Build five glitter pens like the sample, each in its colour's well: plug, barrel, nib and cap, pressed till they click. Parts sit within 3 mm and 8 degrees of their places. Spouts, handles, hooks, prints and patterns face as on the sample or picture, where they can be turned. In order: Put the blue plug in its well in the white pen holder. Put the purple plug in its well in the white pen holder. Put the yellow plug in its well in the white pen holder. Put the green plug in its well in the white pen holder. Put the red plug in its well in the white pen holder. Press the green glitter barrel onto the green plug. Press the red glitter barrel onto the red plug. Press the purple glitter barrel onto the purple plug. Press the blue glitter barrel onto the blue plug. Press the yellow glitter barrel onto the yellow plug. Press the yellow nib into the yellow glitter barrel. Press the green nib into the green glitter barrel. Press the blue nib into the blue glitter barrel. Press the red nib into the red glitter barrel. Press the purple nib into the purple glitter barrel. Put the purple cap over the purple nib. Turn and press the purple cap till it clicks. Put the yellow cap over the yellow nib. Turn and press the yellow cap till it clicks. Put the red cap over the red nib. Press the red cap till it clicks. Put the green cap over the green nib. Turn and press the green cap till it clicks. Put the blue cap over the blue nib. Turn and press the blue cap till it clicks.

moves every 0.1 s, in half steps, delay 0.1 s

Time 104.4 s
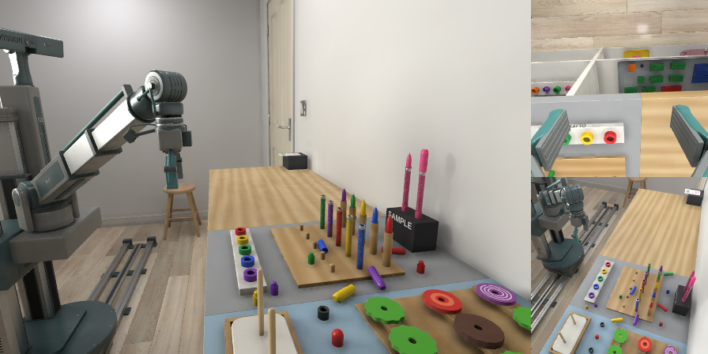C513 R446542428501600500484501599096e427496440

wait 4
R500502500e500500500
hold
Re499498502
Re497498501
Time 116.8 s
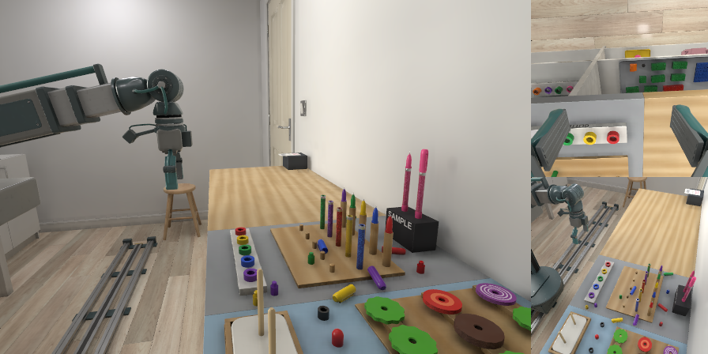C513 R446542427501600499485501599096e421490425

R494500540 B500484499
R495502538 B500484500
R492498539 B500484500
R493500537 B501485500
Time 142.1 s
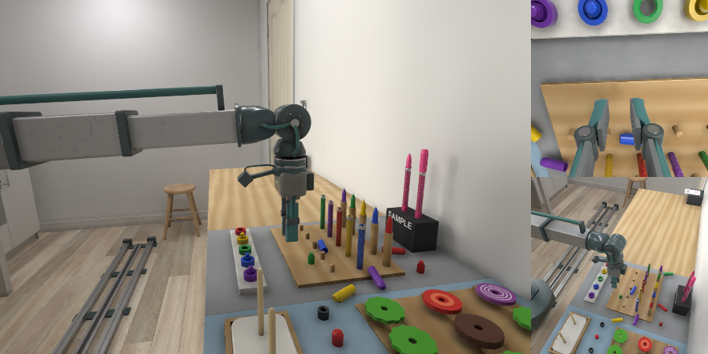C513 R517562396499600500483500599022e493506393

R550510468
R526506482
hold
hold
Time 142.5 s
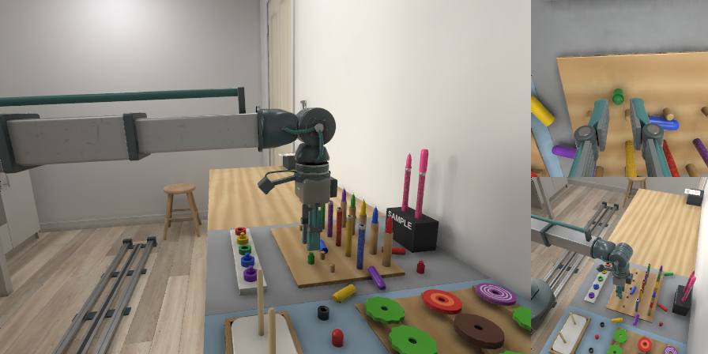C513 R524564391500600500483500599022e499507390

hold
R500516500
R500528500
R500532500
R500522500
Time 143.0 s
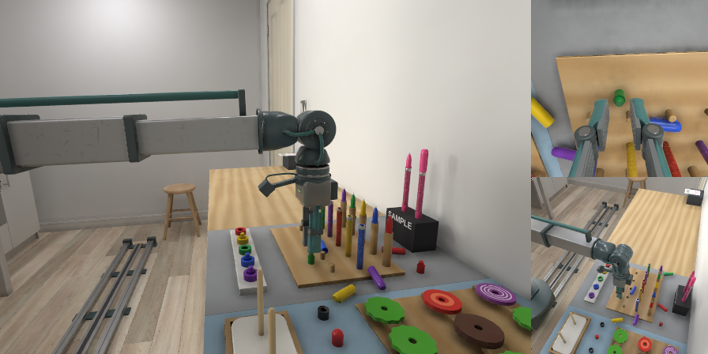C513 R524567391500600500483500599022e499511390

R500512500
hold
hold
R500502500500500500478
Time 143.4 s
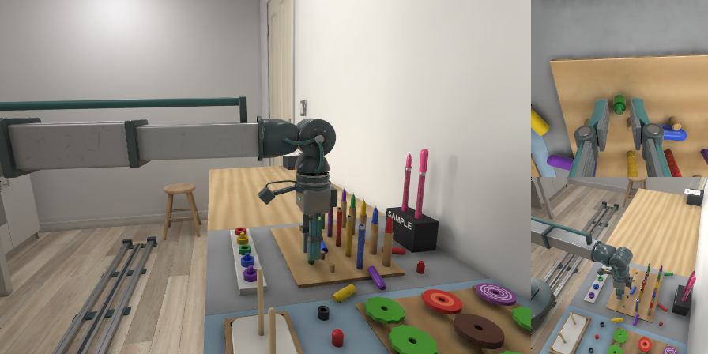C513 R524569391500600500483500599022e499512390

hold
hold
hold
hold
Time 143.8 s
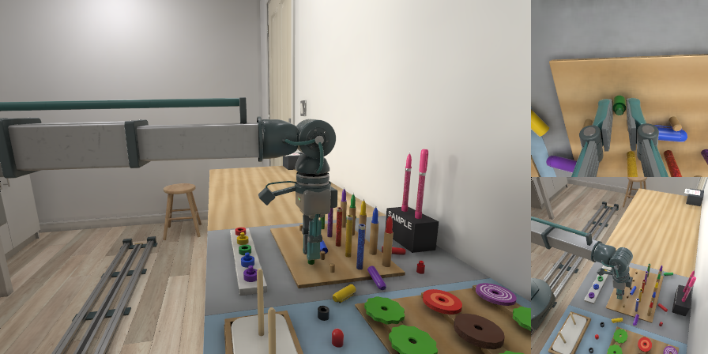C513 R524569391500600500483500599008e499512390

hold
R500498500
R494490503
R481480505
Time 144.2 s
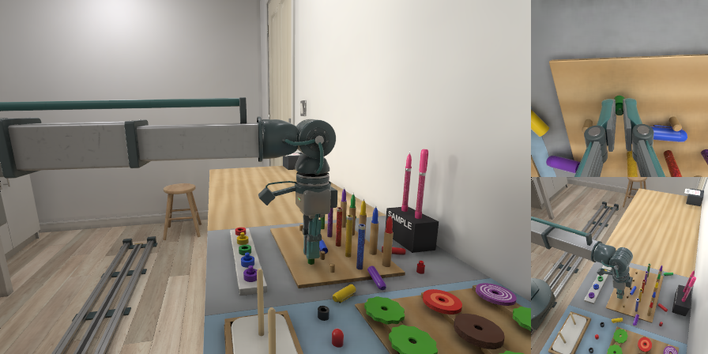C513 R524569391500600500483500599007e499512390

R453470515
R421466523
R393468532
R374474538
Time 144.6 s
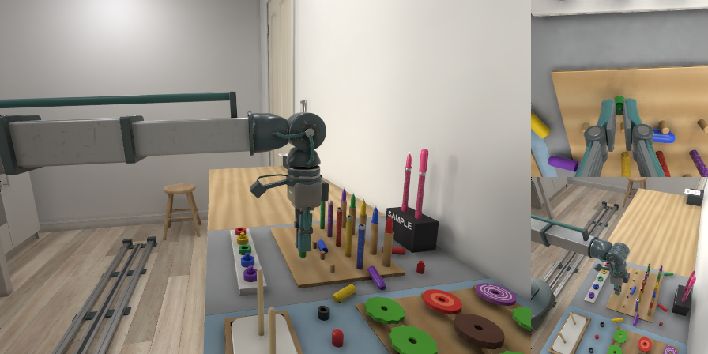C513 R516564394500600500483500599007e488507392

R371484538
R381492537
R409498528
R437502518
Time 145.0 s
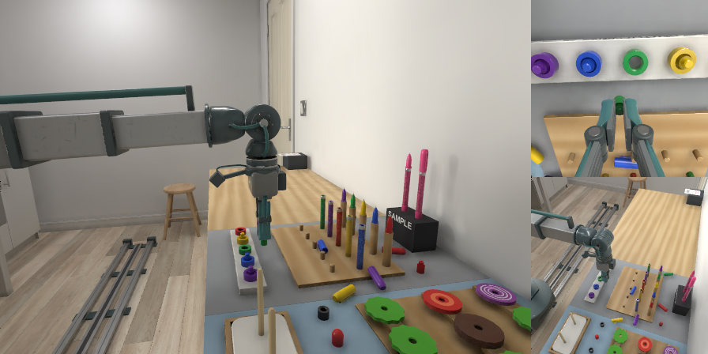C513 R495562400500600500483500599007e468506397

R467504509
hold
hold
R500500500
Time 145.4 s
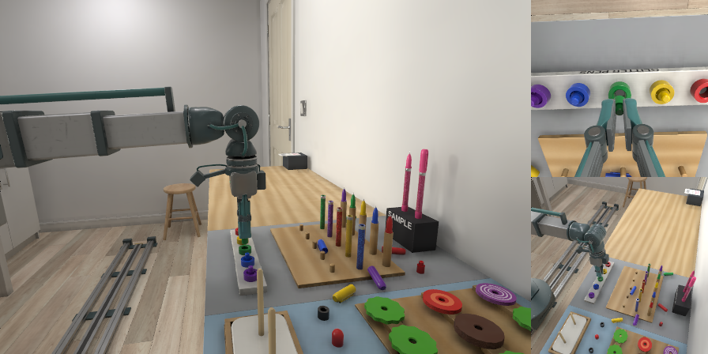C513 R489562402500600500483500599007e464506398

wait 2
R500508500
R500516500
R500522500
R500524500
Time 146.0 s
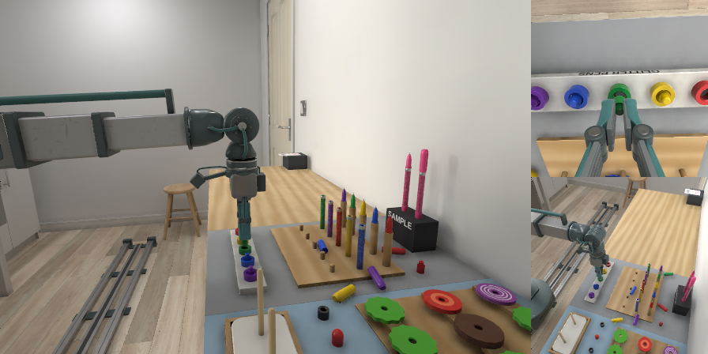C513 R489564402500600500483500599007e464508398

R500522500
R500518500
R500512500
R500508500500500500514
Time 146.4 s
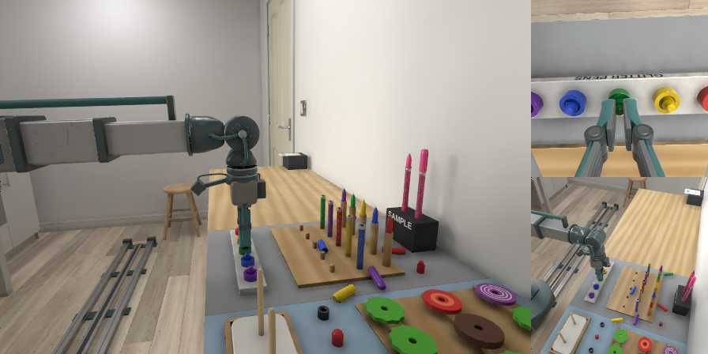C513 R489567402500600500483500599007e464510398

hold
hold
hold
hold
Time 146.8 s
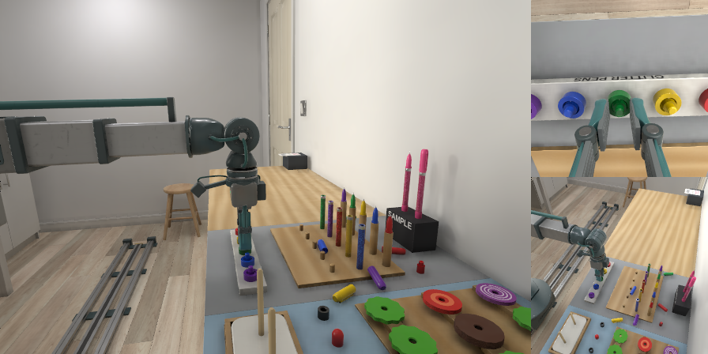C513 R489568402500600500483500599022e464511398

hold
R500498500
R500484500
R503464499
R513428498
R526400494
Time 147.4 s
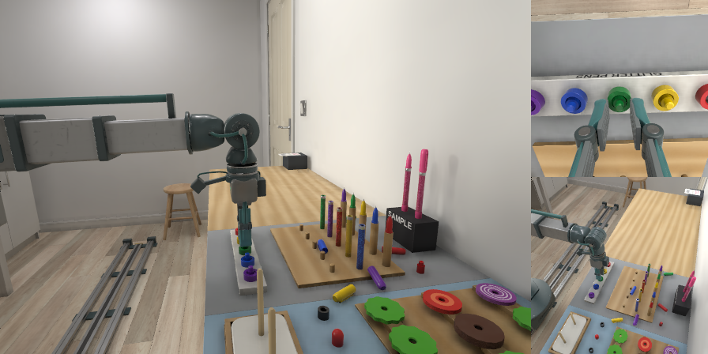C513 R490563402500600500483500599021e465507398

R549384490
R568382485
R590392481
R608406478
